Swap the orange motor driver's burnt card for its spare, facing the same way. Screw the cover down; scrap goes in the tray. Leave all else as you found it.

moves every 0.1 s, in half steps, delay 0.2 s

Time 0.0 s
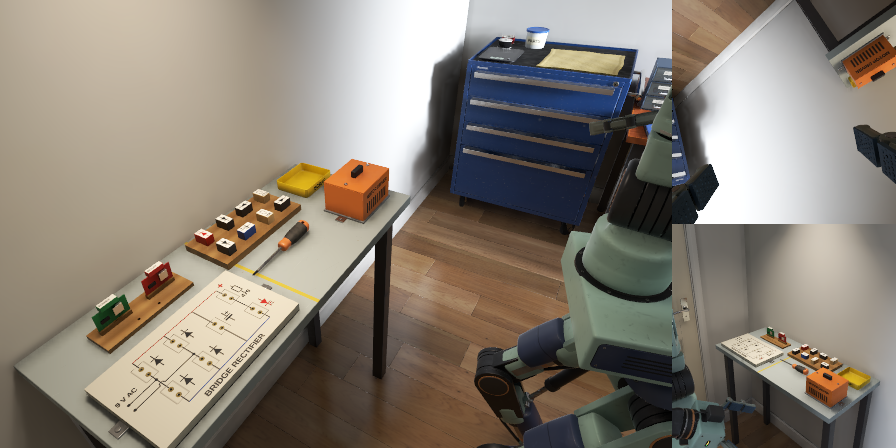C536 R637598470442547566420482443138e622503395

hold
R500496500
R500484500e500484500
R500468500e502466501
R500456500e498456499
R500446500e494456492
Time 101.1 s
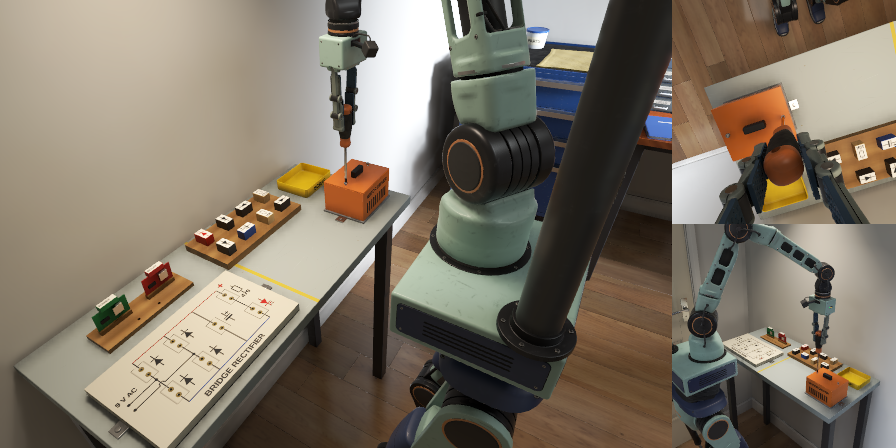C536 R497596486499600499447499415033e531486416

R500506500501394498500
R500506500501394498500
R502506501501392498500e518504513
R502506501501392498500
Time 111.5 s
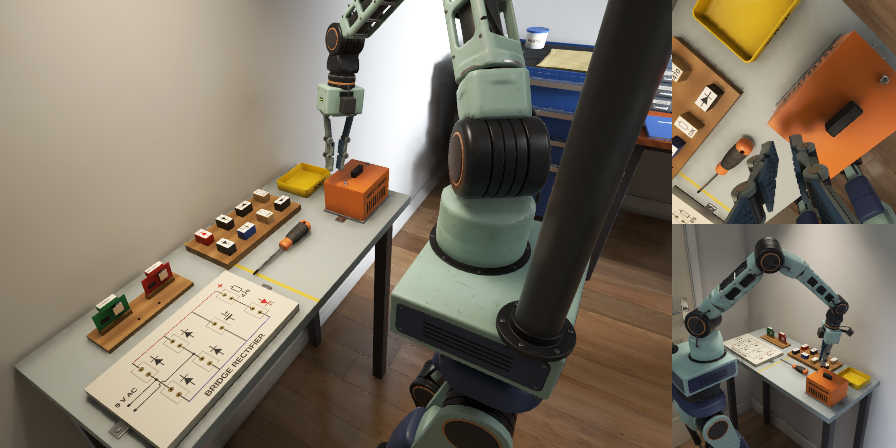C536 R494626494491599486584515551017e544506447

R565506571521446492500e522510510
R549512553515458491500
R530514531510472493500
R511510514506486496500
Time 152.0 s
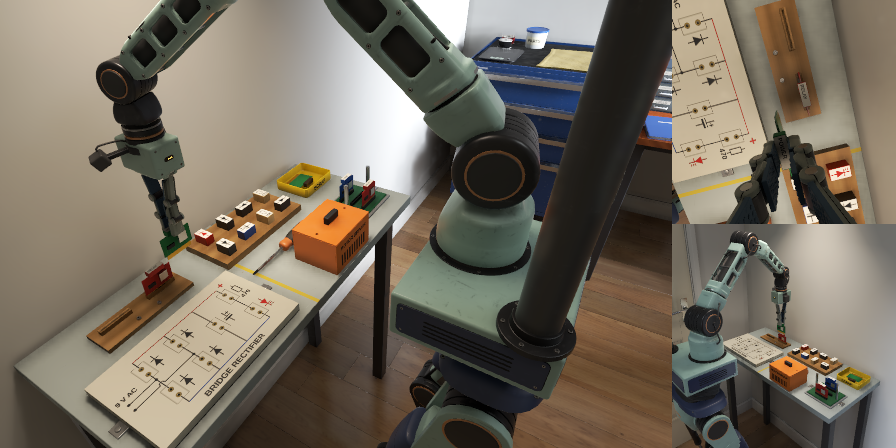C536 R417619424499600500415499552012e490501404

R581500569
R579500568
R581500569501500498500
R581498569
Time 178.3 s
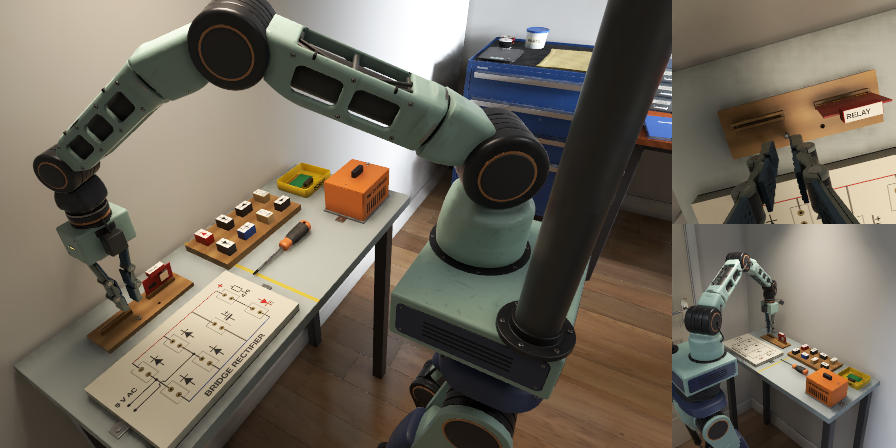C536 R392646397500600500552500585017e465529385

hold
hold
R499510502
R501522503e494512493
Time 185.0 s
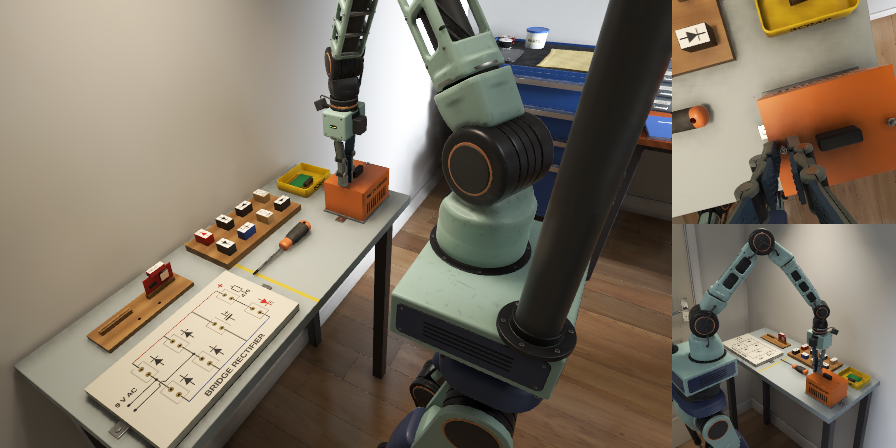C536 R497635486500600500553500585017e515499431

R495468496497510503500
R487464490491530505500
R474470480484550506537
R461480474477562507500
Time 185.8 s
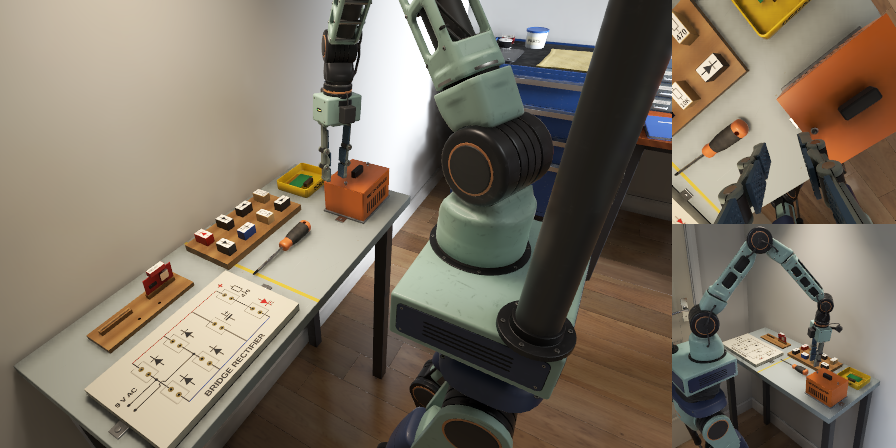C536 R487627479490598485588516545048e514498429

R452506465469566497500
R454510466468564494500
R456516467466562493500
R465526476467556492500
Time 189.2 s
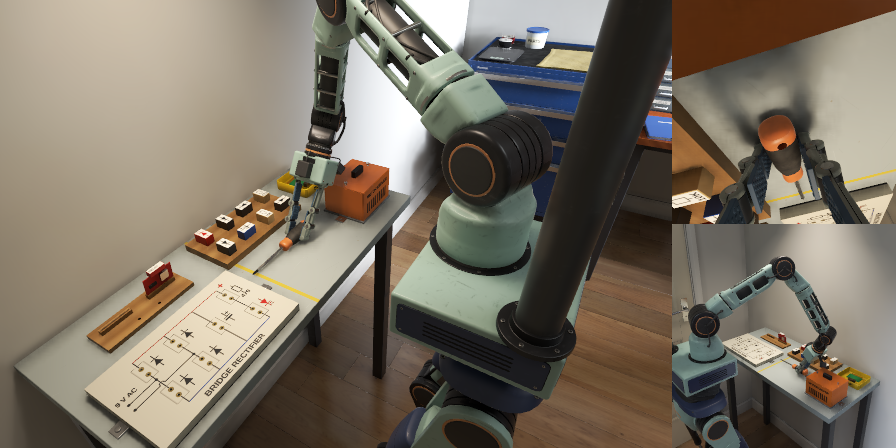C536 R467656463471585456583500445033e499524445

R496454494519500487500
R495448491525498483500
R493444490529500480500
R492444488529500480500
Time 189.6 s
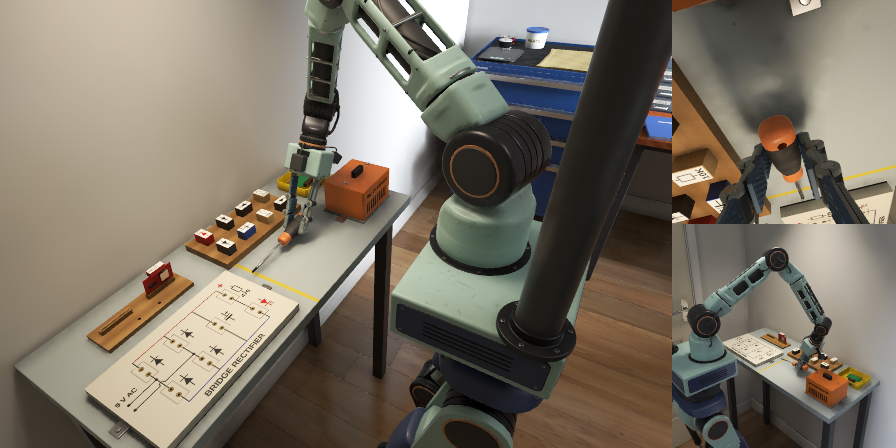C536 R466649462477591466583500445033e498517438

R489446486531500479500
R489450486531500479500
R486454483530500478500
R487458481530500478500
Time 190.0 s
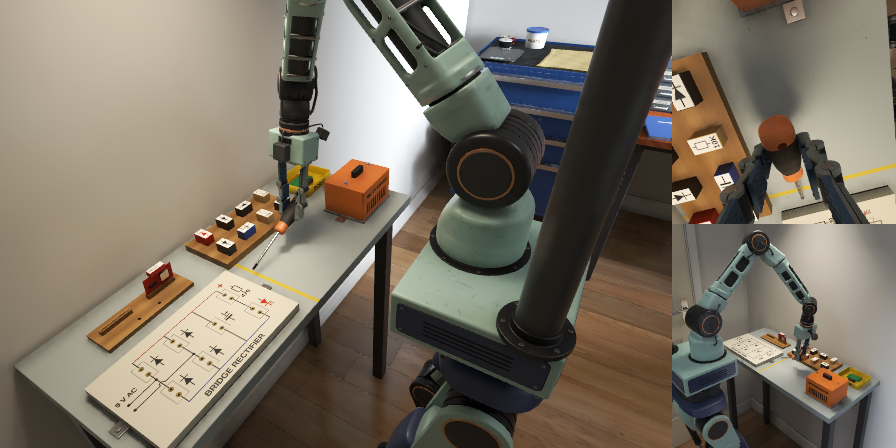C536 R464636459493599491583501445033e493501412

R487460479532500477500
R486462478531500479500
R484466477531500479500
R484472477531500479500
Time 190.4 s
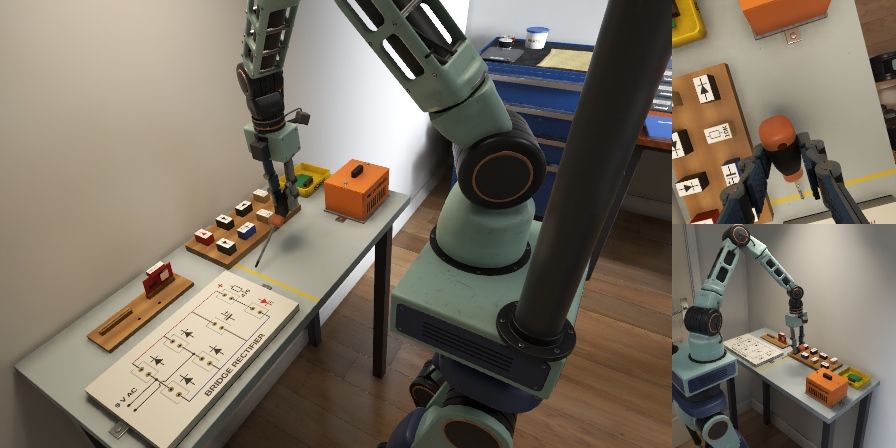C536 R462627455509599514583500445033e489499389

R483474475531500479500
R484478473531500479500
R482480472532500477500
R482484472532500477500
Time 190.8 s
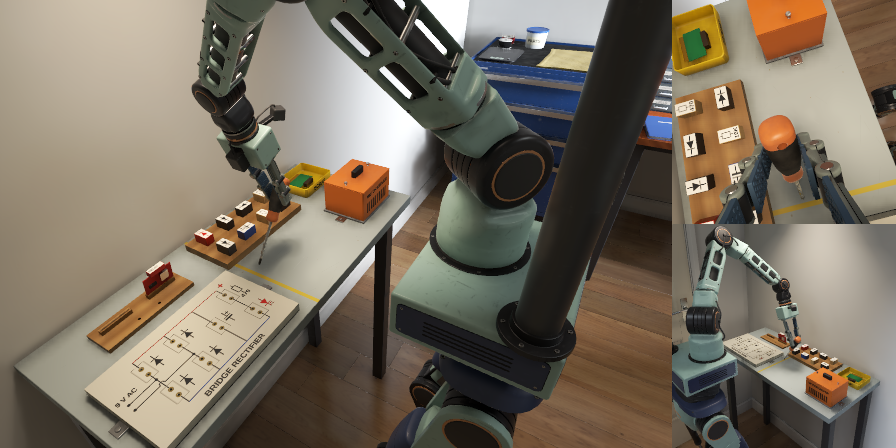C536 R458621450524590537584500445033e483505368

R480490471531500479500e471576408
R480494471531500479500
R481500469531500479500
R481504469531500479500
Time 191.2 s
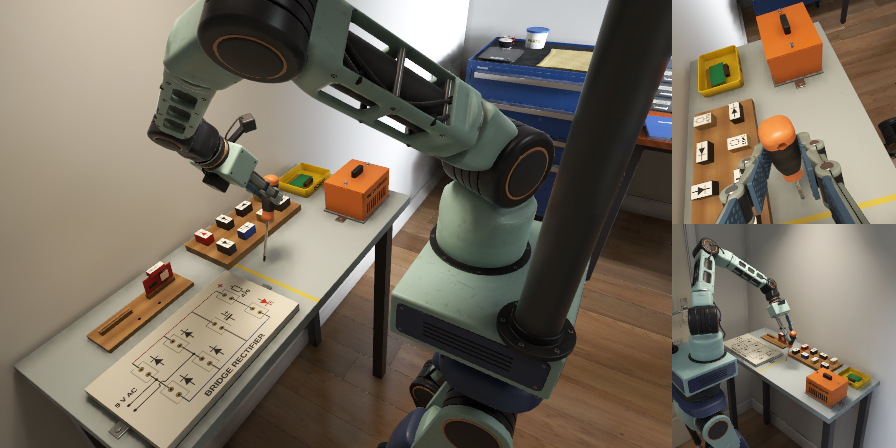C536 R454618444537574557584500445033e477521348

R484508473528500482500
R485510476524500486500
R491514485515500491500
R497518492507500494500
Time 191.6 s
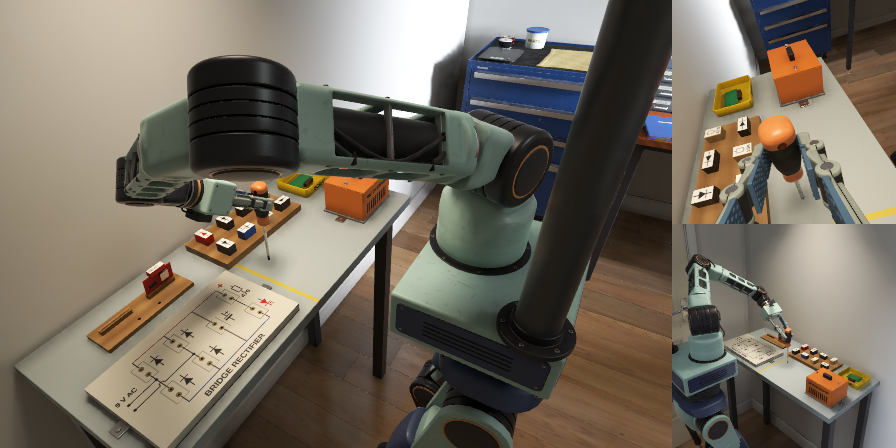C536 R450620438546554570584500445033e474539336

R499514497
hold
hold
R502510501496500500507
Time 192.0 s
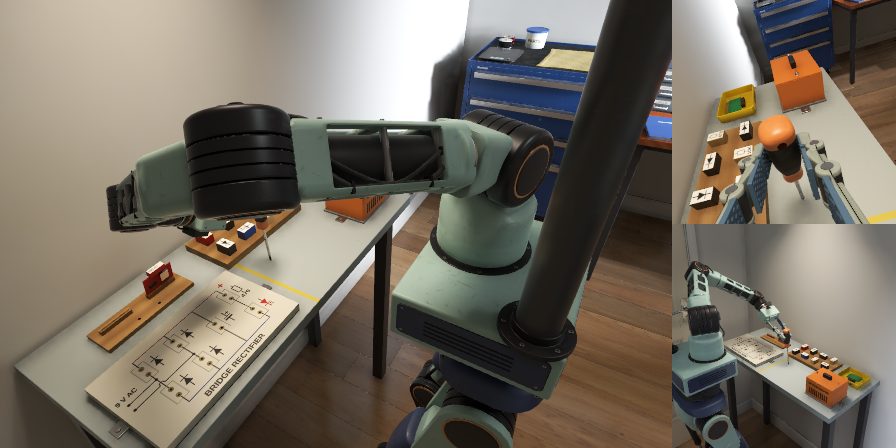C536 R450621437548549573584500445033e473543335

hold
R500508500
R500508500491500505500
R499506497487500509500
R499506497479500513500
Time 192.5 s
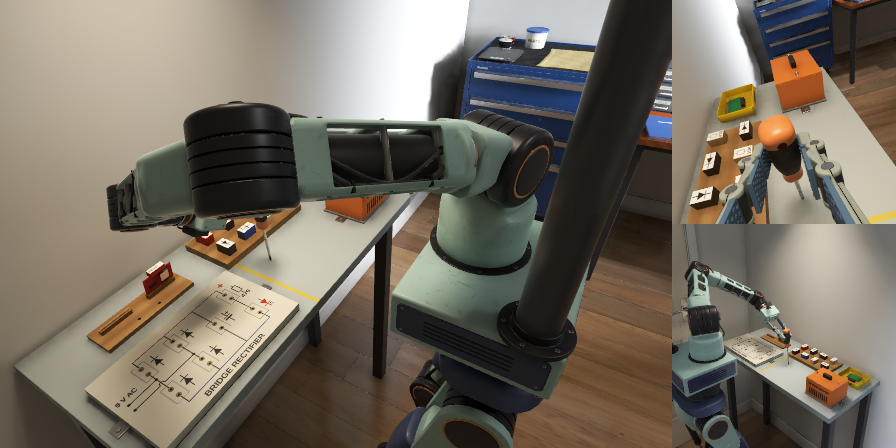C536 R450621437548550573584500445033e473543335

R499504497473500516500
R503502503468500518500
R506502505467500520500
R506502507468500518500
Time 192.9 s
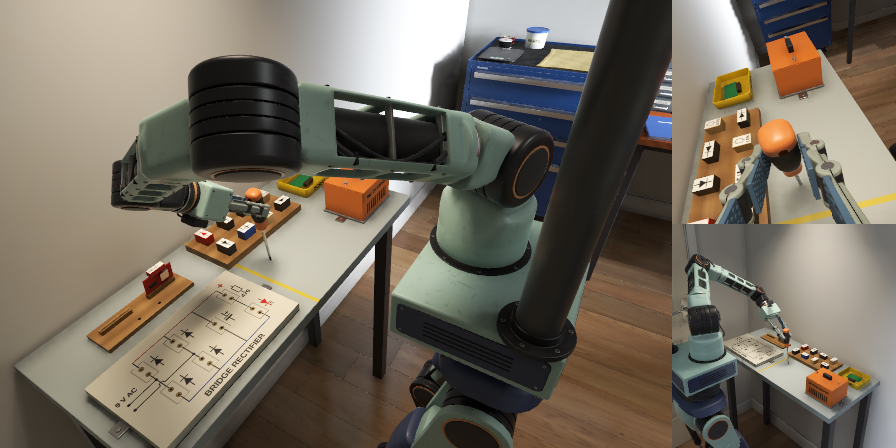C536 R449621436541565564584501445033e476528341

R504504506468500518500
R506504507467500520500
R507504508467500520500
R507504508467502520500
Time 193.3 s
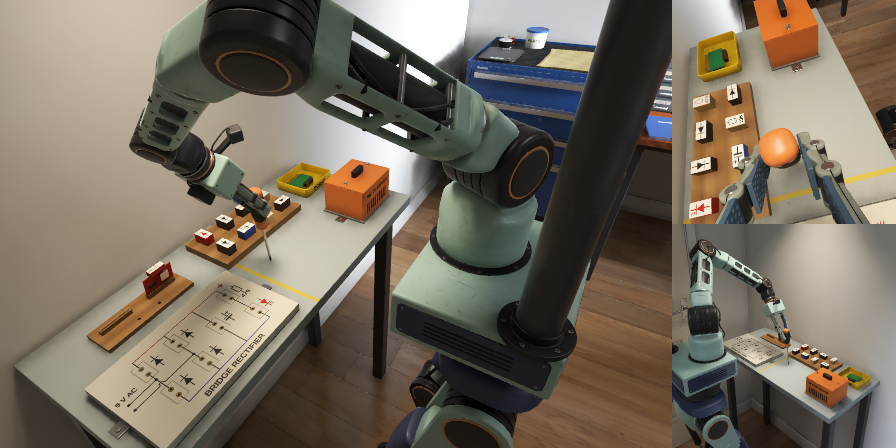C536 R450621438531581549584501445033e479516351

R506504507467502520500
R506504507467500520500
R506504507468498518500
R506504507468500518500
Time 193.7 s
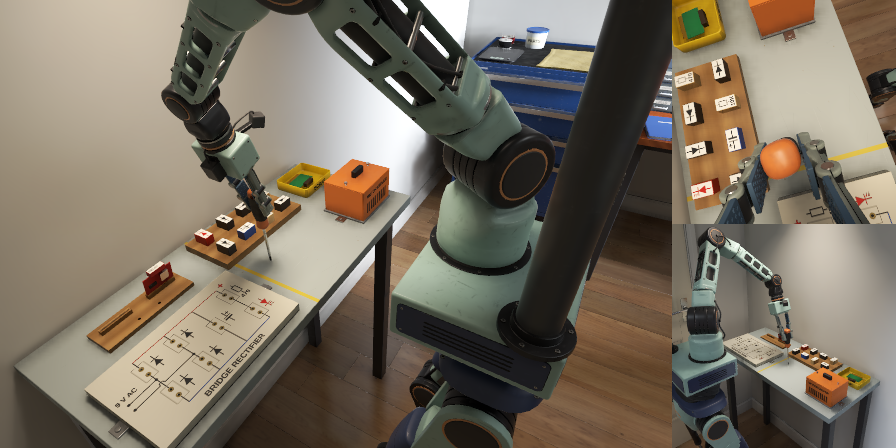C536 R451621439516595525583501445033e488500371

R506504507470500517500
R506504505479500513500
R504504502486500507500
R501502498492500503500
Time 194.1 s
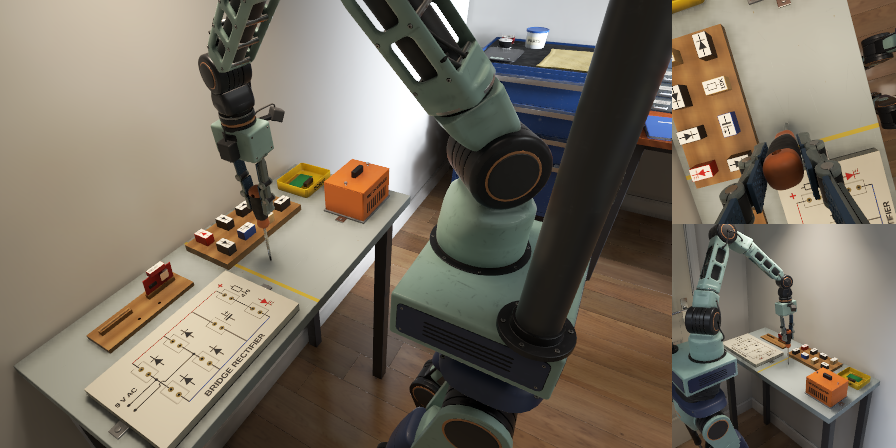C536 R452621441504600506584500445033e492496383

hold
hold
R501502498500500500490
hold
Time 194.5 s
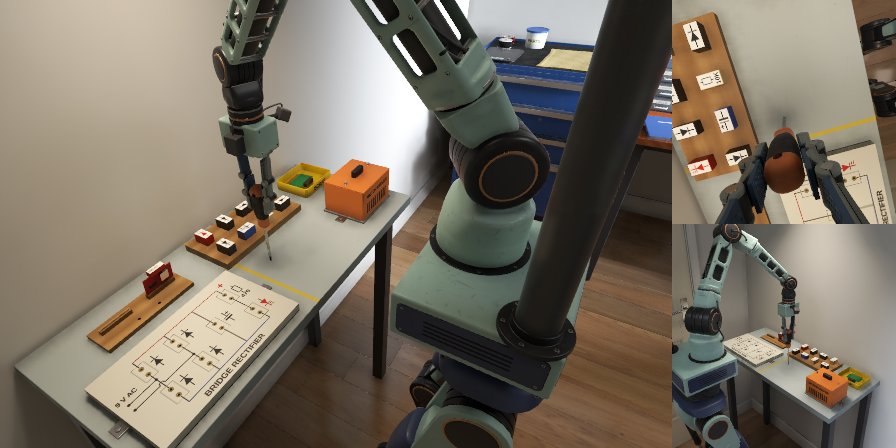C536 R452621441500600500584500445032e494495387

hold
hold
hold
hold
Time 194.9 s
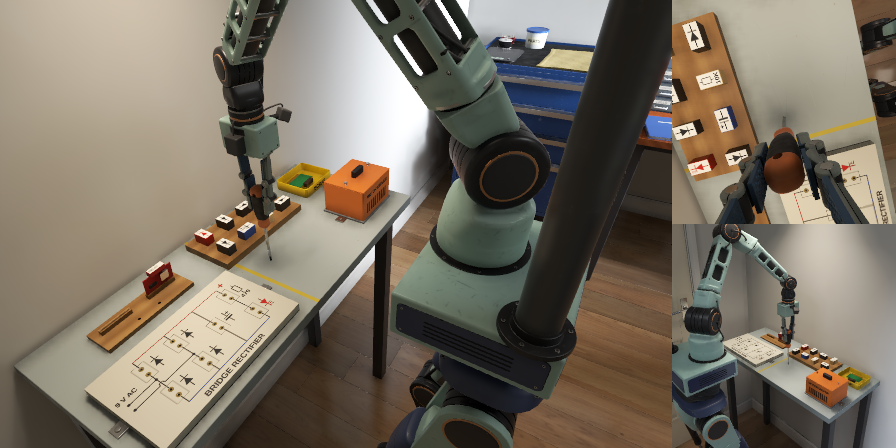C536 R452621441500600501584500445032e494495387

R500486500
R500464500498496499500
R499434502500480500500
R502414501500460500500
R502400501500436500500
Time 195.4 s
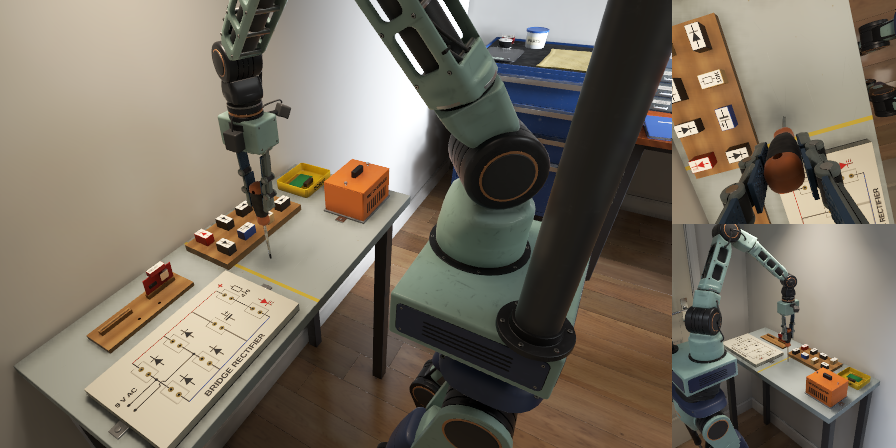C536 R452616441500600500585500448032e498492387

R503398503500416500500
R520414524501406498500
R541438545501406498500
R556470565501408498500
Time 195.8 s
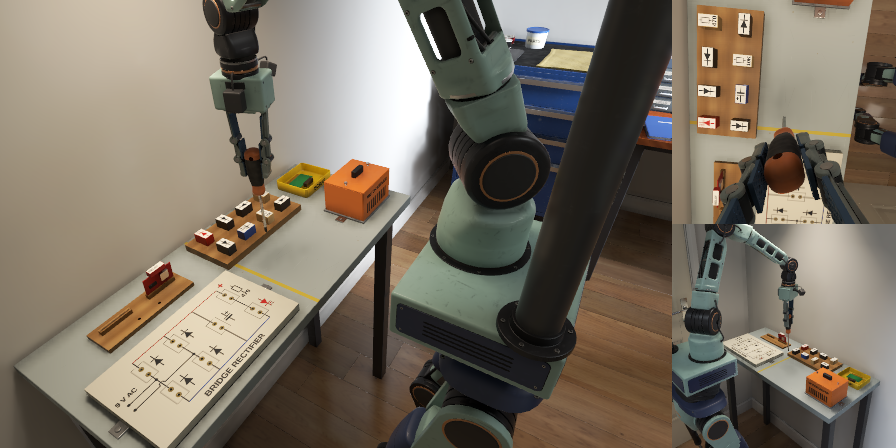C536 R452597441500600500599500488032e509486387

R567492576501406498500
R570502579501406498500
R570504579501406498500
R570504579501404498500
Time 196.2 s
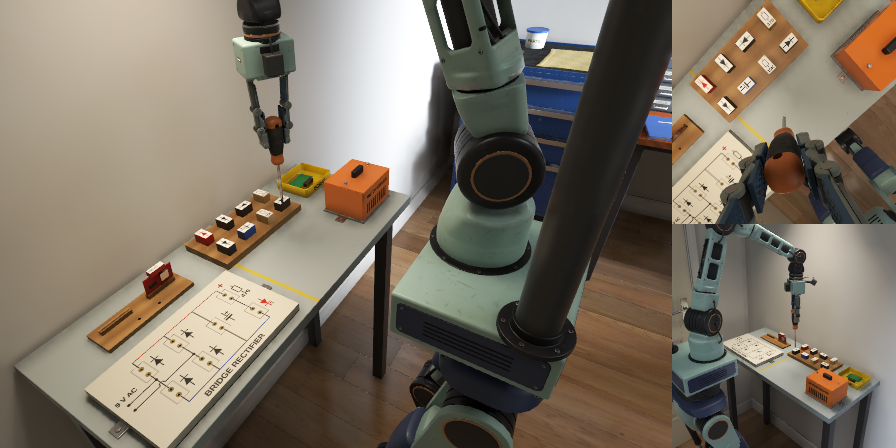C536 R466589456500600500578500563032e518483395

R570502579501404498500
R570502579503406499500
R571502580503406499500e502508538
R570502578503406499500e502512540
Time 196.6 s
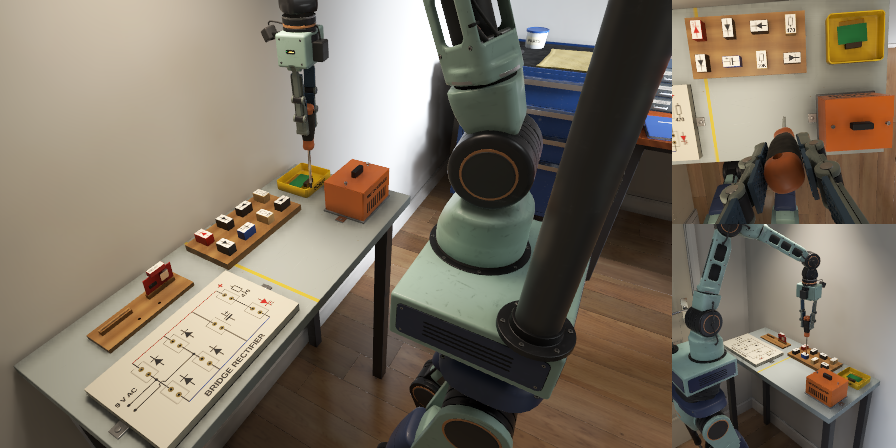C536 R481590473500600499518501598032e519485404

R570502579503404499500
R570502579503404499500
R570502578502406496500
R568502574502404496500
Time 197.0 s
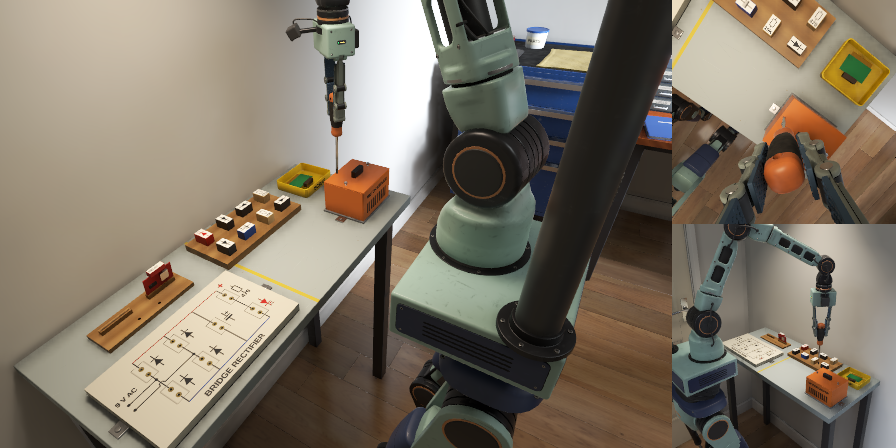C536 R496590490499600499450500587032e521488414

R560502566503408499500
R544506548502424501500
R525512527502446501500
R508508510503472499500
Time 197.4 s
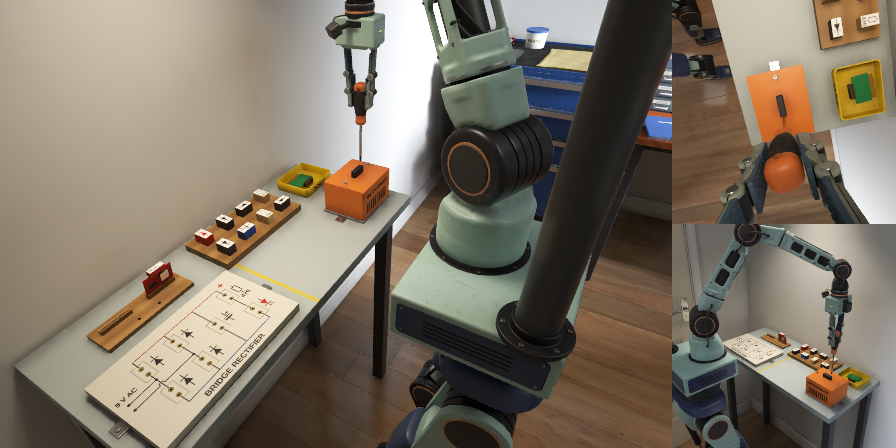C536 R510591506500600499406500535032e525492425

R501502503501490498500
hold
hold
R503508508
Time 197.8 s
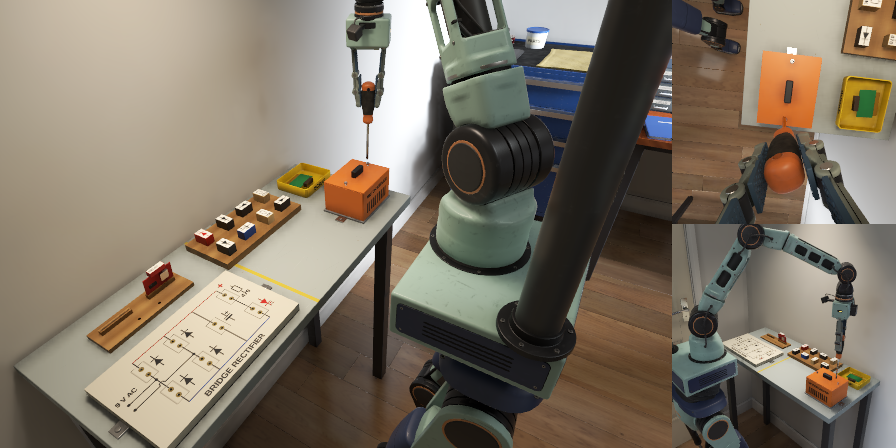C536 R511592508500600500401500517032e526492427

R504514515
R502514514
R499510506
R500508500
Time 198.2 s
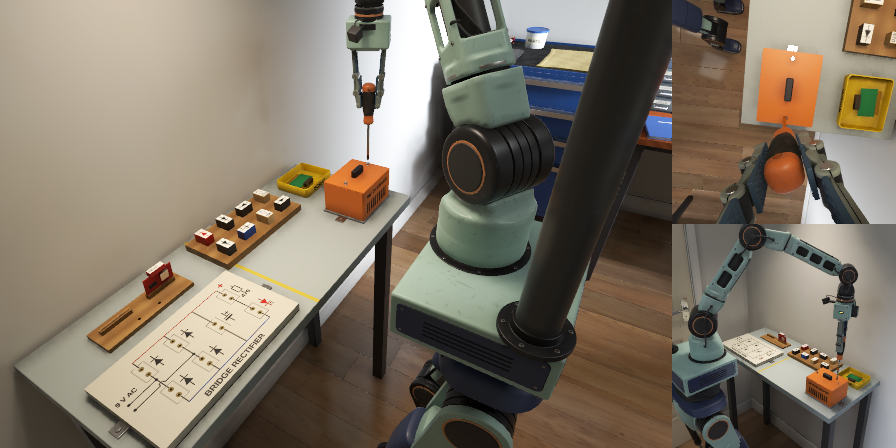C536 R512594510500600500401500517032e525494429

R500510500
R500510500
R500510500
hold
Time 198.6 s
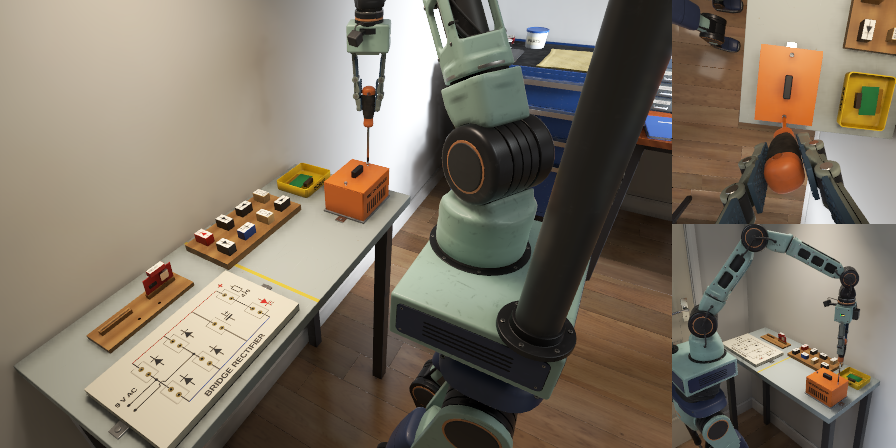C536 R512597510500600500401500517032e525494430

R500506500500500500500
hold
hold
R500508500500544500500
R498508499500588500500
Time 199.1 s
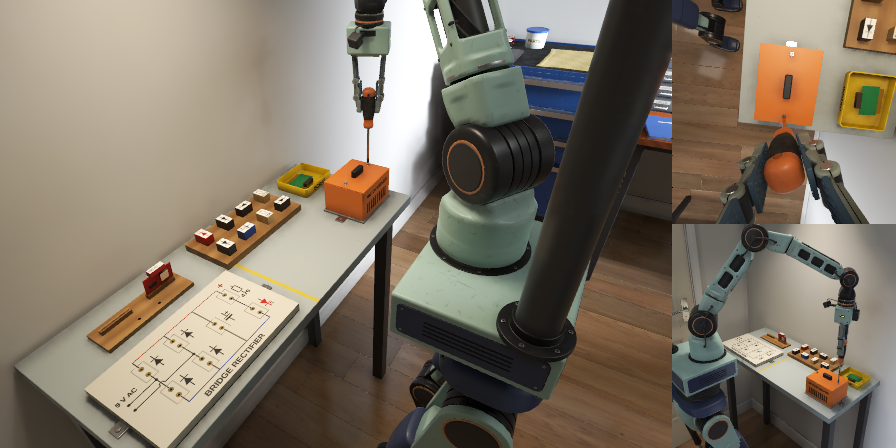C536 R512597510500600500401500517032e525494430

R498508499500604500500e469506495
R498508499500606500500e469508497
R500510500499606502500e471508496
R500510500499606502500
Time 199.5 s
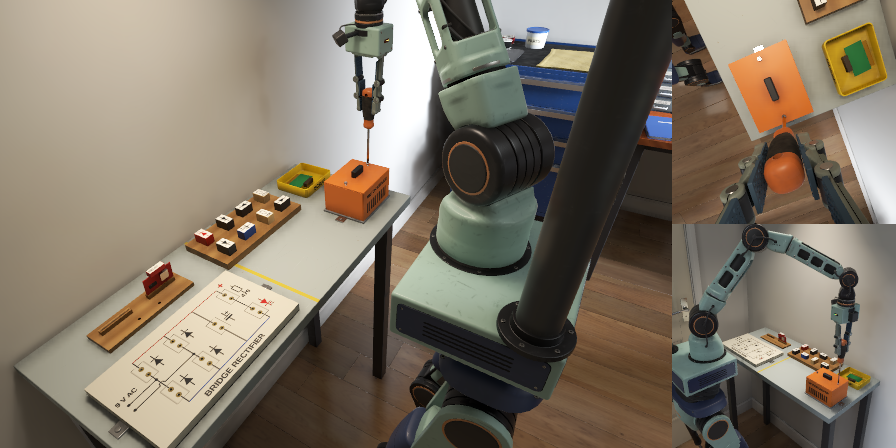C536 R512597510501600500436500577032e520495429

R500510500500606500500
R497510501500606500500
R497510501500606500500
R499510502500606500500
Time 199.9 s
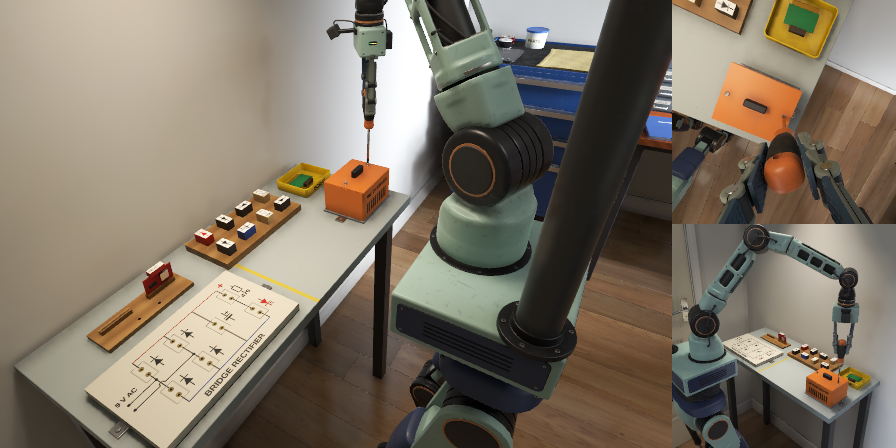C536 R512597510500600500499500600032e516496428

R500510500500606500500e467514496
R500510500500606500500e465516495
R500510500500606500500e465516495
R500510500500606500500
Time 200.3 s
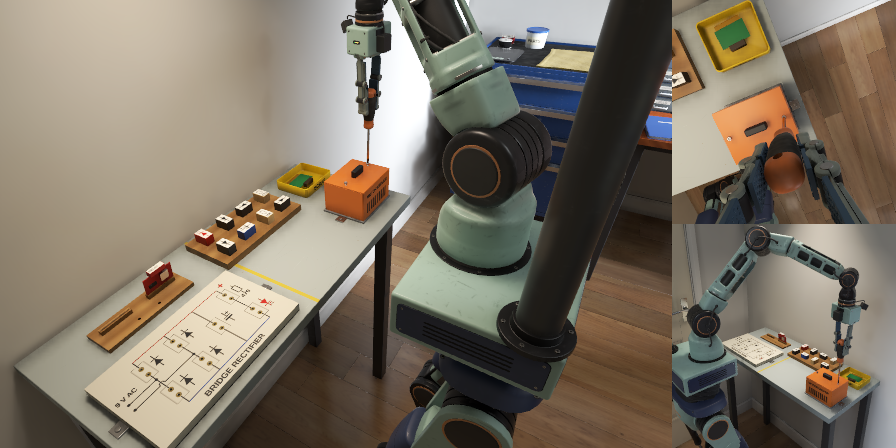C536 R512597510500600499577501564032e509499427

R500510500500608500500
R500510500500606500500
R500510500500606500500
R499510502500606500500e461526498
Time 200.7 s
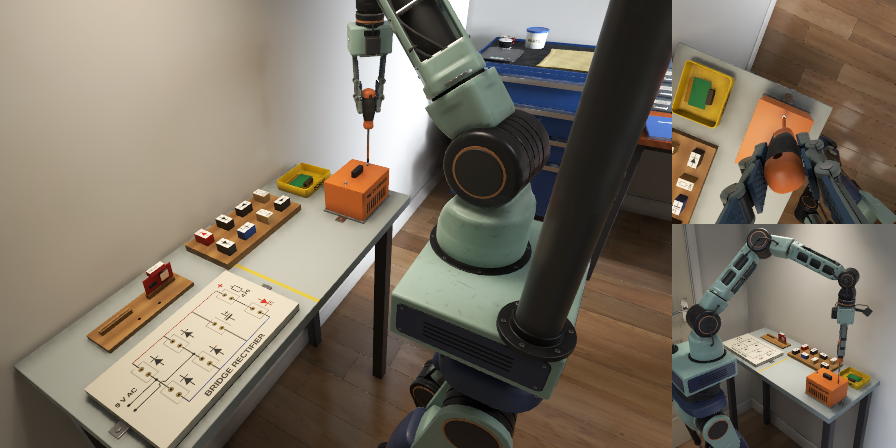C536 R512597510499600500600501491032e503502427

R497510501498606499500
R498510499499606497500
R498510499500606500500
R501510498500606500500e465530500
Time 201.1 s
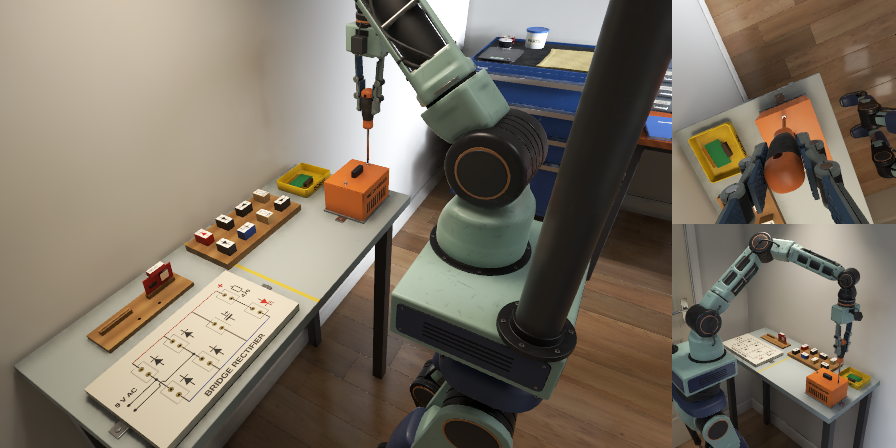C536 R512597510499600500564500423032e497507426

R500510500498606499500e464536501
R498510499498598499500e469532501
R498500499500562500500
R498492499498516499500
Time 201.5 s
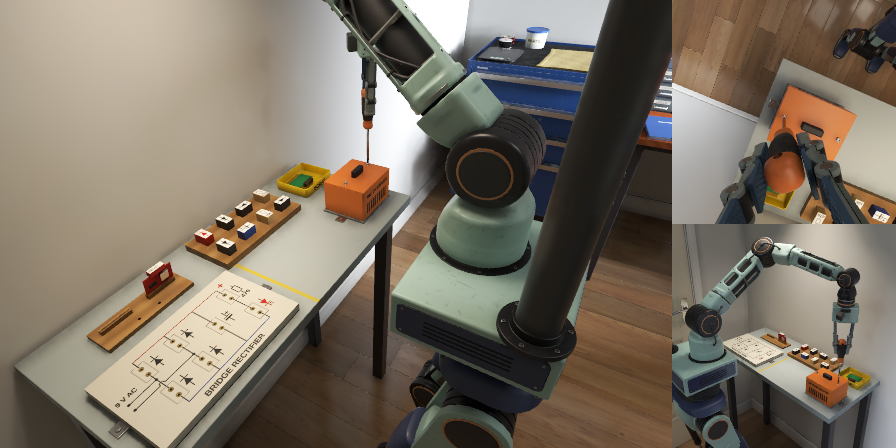C536 R512597510499600500501500400032e492511426

R500490500499458497500
R502492501501412498500
R500496500500394500500e529472498
R500498500500390500500
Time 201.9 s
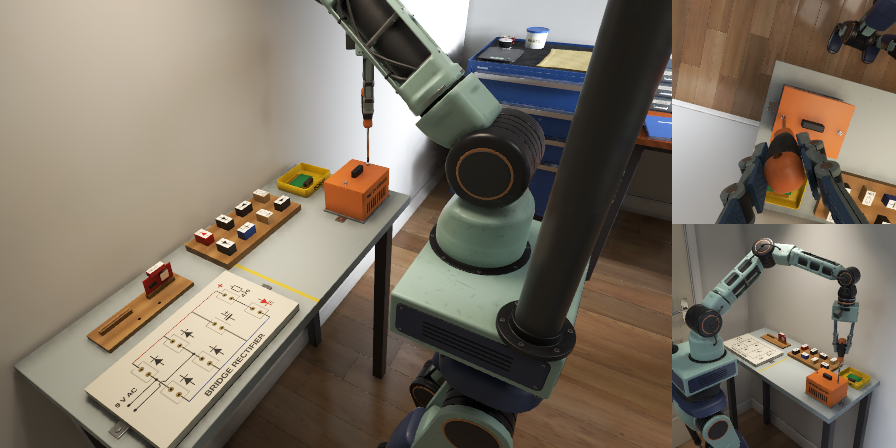C536 R512595510500600500517500401032e493510426

R500500500500390500500
R500498500500390500500e528478502
R502498501500390500500
R500500500499390497500
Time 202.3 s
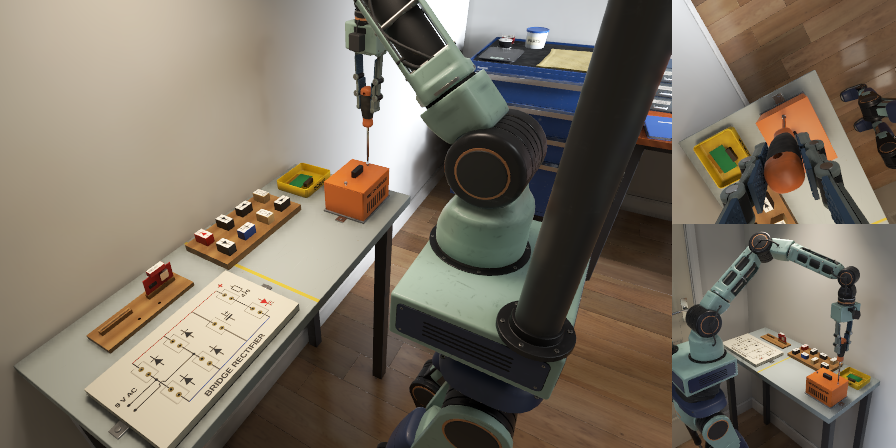C536 R512595510499600500584500446032e499505426

R500500500501390498500
R500498500500388500500
R500498500500388500500e528484502
R500500500501390498500
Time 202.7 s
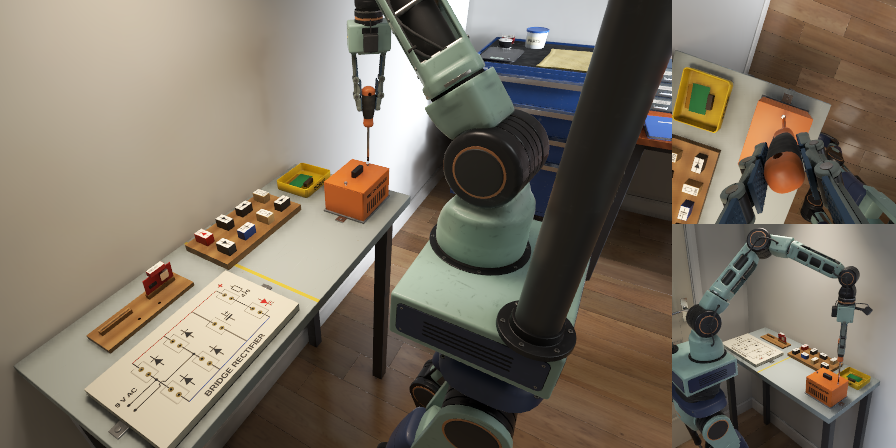C536 R512595510500600499597500526032e506500427

R498500499501388498500
R500500500501390498500
R502498501500390500500
R500500500498390499500
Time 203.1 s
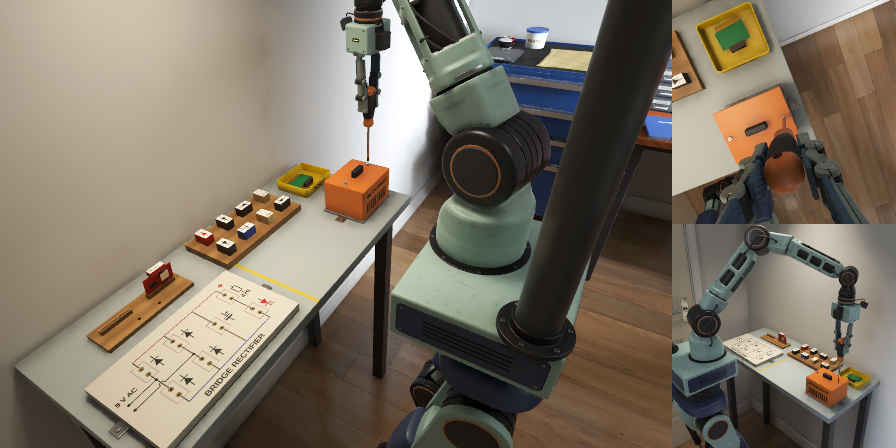C536 R512595510501600500546500589032e512497427

R500498500501390498500e521494503
R500500500501390498500
R498500499501390498500
R502500501501388498500
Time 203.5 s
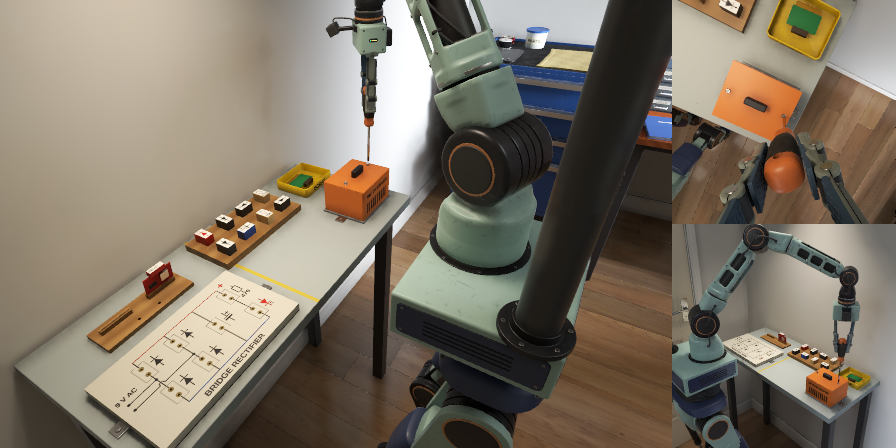C536 R512595510501600500465500594032e518496428

R500500500500390500500
R500500500500396500500
R500500500500422500500
R500504500500452500500
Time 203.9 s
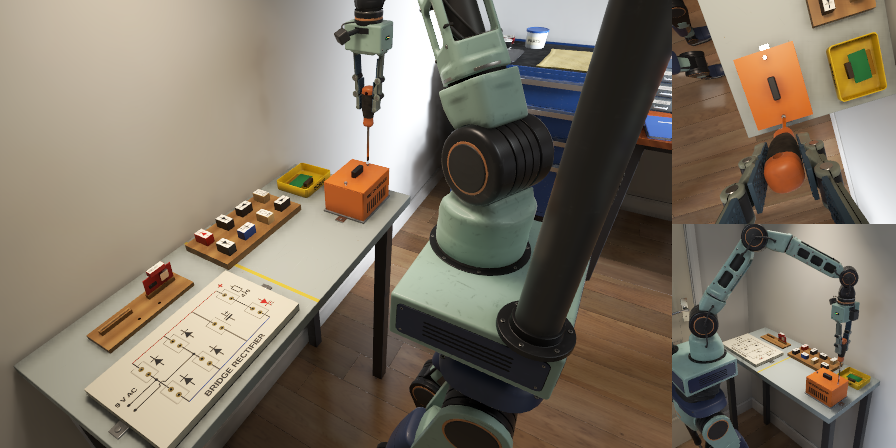C536 R512595510500600501408500539032e524494429

R500510500500478500500
R500516500
R500512500
R500508500500500500500
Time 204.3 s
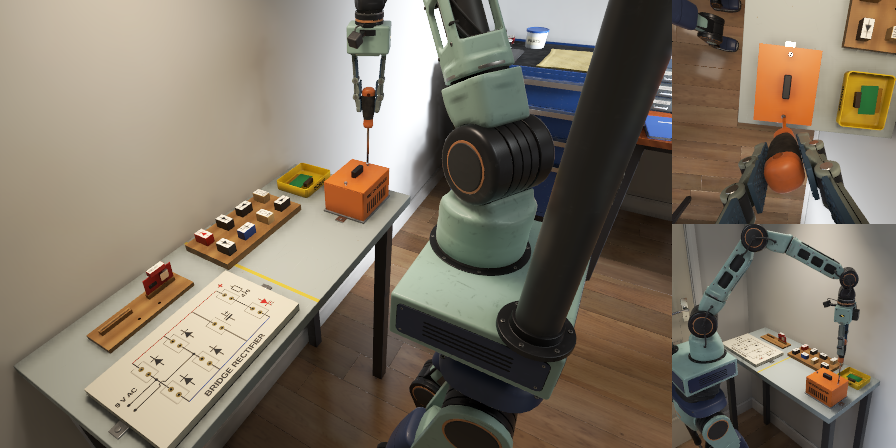C536 R512597510500600500402500517032e525494430

hold
hold
R500508500500544500500e481504498
R500508500500588500500
R498508499500604500500
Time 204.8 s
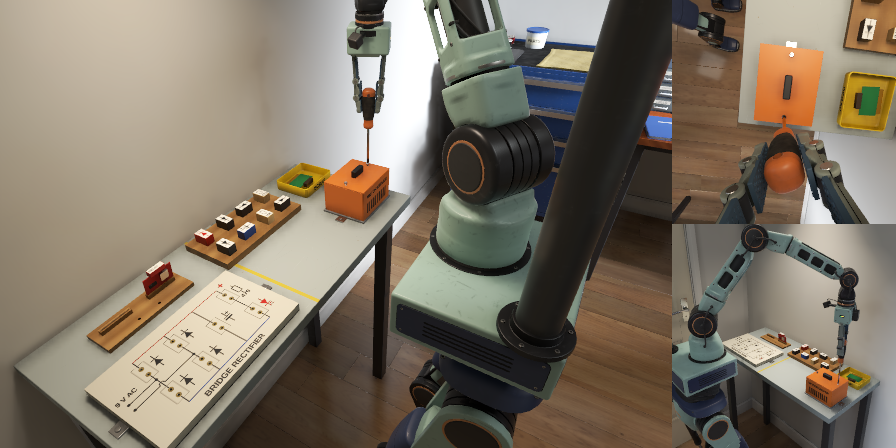C536 R512597510500600500404500529032e524495429

R498506499500606500500
R500506500499606502500
R500506500499606502500
R500506500500608500500e467510496
